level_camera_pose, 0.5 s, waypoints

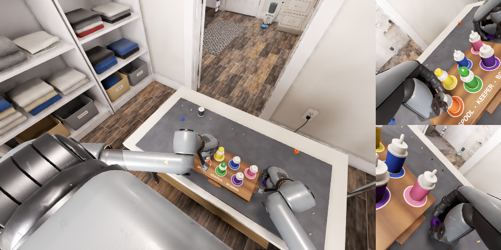R 335 694 221, 0 100 0, 30 0 95, 18, tips 17 30 124, 25 64 125, 6 64 125, -13 40 67. L 83 611 309, 0 100 -1, -76 0 -65, 16, tips 17 -29 123, 25 -62 124, 6 -62 124, -13 -42 57. Camera 724, 0 80 61, 100 0 0
R584674305500600500530500595018t500500500i500500500m500500500r500500500 L521653327500600499424500435016t500500500i500500500m500500500r500500500

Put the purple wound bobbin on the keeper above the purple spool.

R584674305500600500530500595000t501510497i500494499m500495498r500500497 L521656327500600499424500435002t501490497i500506498m500504499r500501500
